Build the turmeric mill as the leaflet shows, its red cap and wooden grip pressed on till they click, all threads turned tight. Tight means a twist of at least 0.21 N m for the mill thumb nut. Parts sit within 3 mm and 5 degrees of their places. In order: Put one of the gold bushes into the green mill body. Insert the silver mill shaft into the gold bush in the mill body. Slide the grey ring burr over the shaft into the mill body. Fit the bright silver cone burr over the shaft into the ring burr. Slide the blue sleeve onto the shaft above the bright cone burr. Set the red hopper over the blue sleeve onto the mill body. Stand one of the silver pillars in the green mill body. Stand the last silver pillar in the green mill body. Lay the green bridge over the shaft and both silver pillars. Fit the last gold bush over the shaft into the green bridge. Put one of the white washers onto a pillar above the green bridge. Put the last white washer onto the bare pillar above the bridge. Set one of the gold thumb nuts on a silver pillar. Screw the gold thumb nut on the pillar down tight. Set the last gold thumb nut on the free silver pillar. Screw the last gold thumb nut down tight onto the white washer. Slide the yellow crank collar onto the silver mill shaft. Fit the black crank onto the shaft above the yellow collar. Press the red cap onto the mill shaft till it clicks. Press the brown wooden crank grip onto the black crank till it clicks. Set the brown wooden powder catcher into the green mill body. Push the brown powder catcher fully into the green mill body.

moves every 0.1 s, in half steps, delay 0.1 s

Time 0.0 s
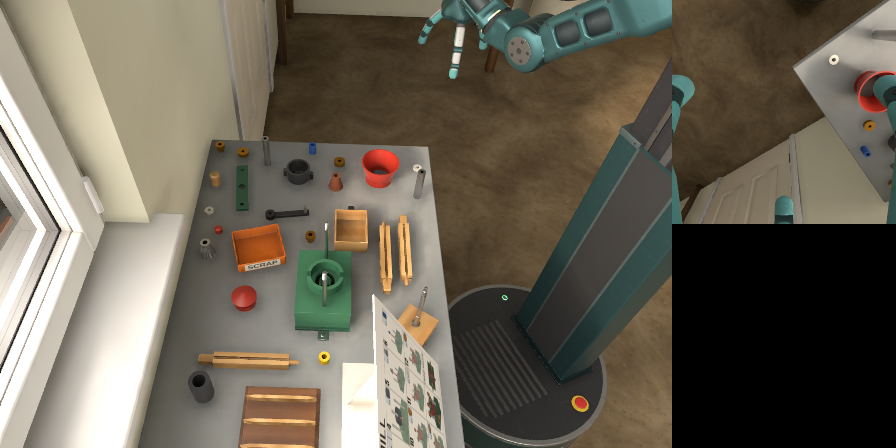C550 R570682537500600500408500460148t500416653i573542653m427542653e593638478

hold
R500498500t500506500i495497500m505497500
R500496500t500512500i490494500m510494500
Rt500511500i490494500m510494500
Rt500509500i491495500m509495500
Rt500506500i491495500m509495500
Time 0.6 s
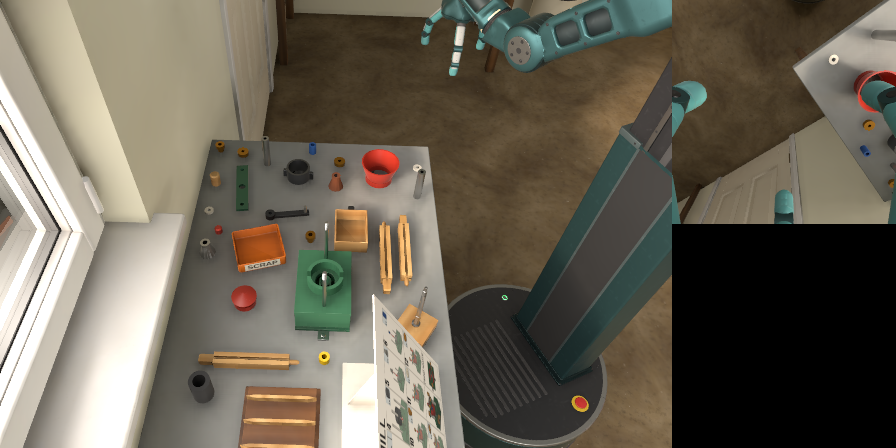C550 R570681537500600500408500460127t500428653i562536653m438536653e593638478

Rt500505500i491495500m509495500
Rt500505500i491495500m509495500
Rt500507500i491495500m509495500
Rt500508500i490494500m510494500
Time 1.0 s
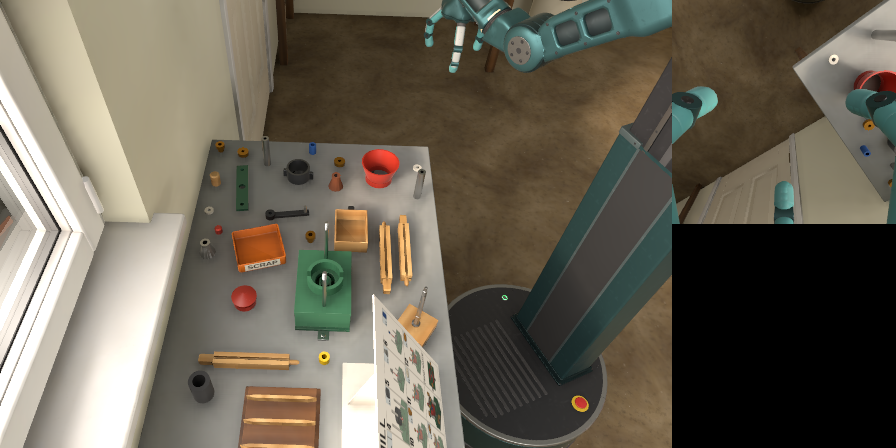C550 R570681537500600500408500460106t500435653i552530653m448530653e593638478

Rt500508500i490494500m510494500 B500500503
Rt500508500i490494500m510494500 B498500511
Rt500508500i490494500m510494500 B496500524
R500500498t500508500i489494500m511494500 B494500536
